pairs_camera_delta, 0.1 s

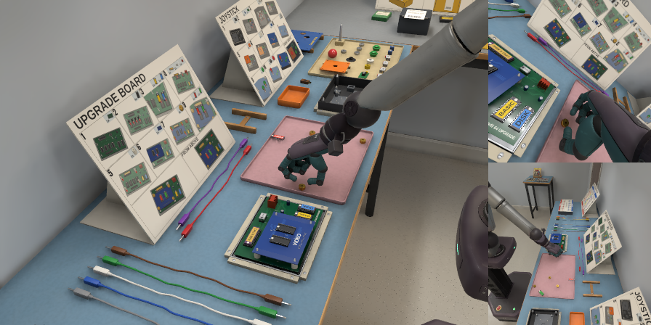R 137 49 1100, 4 82 57, -93 -19 33, 13, tips 17 27 106, 17 67 108, 6 43 74, -10 40 66, -21 39 60. Base. Camera 693, -3 -82 -57

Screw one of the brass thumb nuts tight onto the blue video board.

position x=+0 y=+3 z=+2 rotation rx=+0.1 ry=-0.2 rz=+0.4 grip=+1 thumb thumb_x=+0 thumb_y=+0 thumb_z=+0 index index_x=+0 index_y=+0 index_z=+0 middle middle_x=+0 middle_y=+0 middle_z=+0 ring ring_x=+0 ring_y=+0 ring_z=+0 little little_x=+0 little_y=+0 little_z=+0 | base forward=+0 left=+0 turn_left=+0.0
